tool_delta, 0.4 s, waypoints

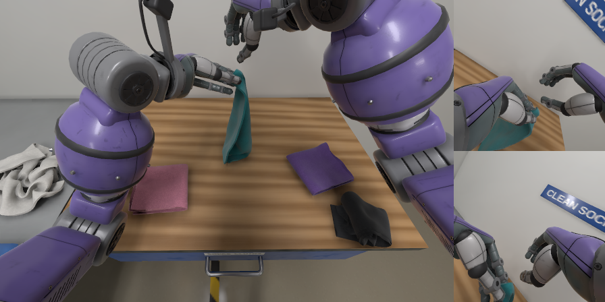R 20 147 400, -22 88 42, -41 -48 78, 27, tips 15 26 124, 21 68 125, 4 67 126, -13 67 122. L 12 187 353, 88 39 27, 37 -21 -91, 0, tips 14 -39 126, 21 -53 127, 5 -50 125, -13 -47 121. Base. Head 0 50. Camera 1255, 0 77 64, 100 0 0

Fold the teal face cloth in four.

R500500500500500500504t500498500i500502500m500503500r500503500 L500500500500500500500t504469486i499521491m500508496r500500500 B500500500 E500499
